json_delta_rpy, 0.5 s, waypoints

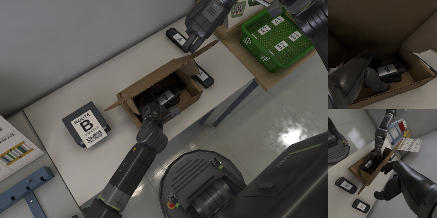R 453 -127 302, 26 -16 -95, -14 97 -20, 68, tips 15 6 124, 24 88 125, 6 88 125, -10 40 66, -21 39 60. L 435 8 58, 6 -64 -76, -100 -1 -7, 70, tips 14 -5 124, 24 -89 125, 6 -89 125, -11 -40 68, -21 -39 59. Base. Camera 212 226 812, 24 -25 -94, -61 -79 5

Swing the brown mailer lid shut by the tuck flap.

{"right": {"position": {"x": -0.1, "y": -0.1, "z": 0.0}, "thumb": {"thumb_x": 0.1, "thumb_y": 0.0, "thumb_z": 0.0}, "index": {"index_x": 0.0, "index_y": 0.1, "index_z": 0.0}, "middle": {"middle_x": 0.0, "middle_y": 0.1, "middle_z": 0.0}, "ring": {"ring_x": 0.0, "ring_y": 0.0, "ring_z": -0.3}, "little": {"little_x": 0.2, "little_y": 0.0, "little_z": 0.1}}, "left": {"position": {"x": -6.5, "y": -14.4, "z": 47.3}, "rotation": {"roll": 8.4, "pitch": -2.0, "yaw": -2.7}, "grip": 0.71, "thumb": {"thumb_x": 1.0, "thumb_y": -1.0, "thumb_z": 0.0}, "index": {"index_x": 0.0, "index_y": 0.2, "index_z": 0.0}, "middle": {"middle_x": 0.0, "middle_y": 0.6, "middle_z": 0.0}, "ring": {"ring_x": 1.0, "ring_y": 0.0, "ring_z": -2.0}, "little": {"little_x": 0.6, "little_y": -0.1, "little_z": 0.7}}, "base": {"forward": -0.2, "left": 0.1, "turn_left": 0.0}}
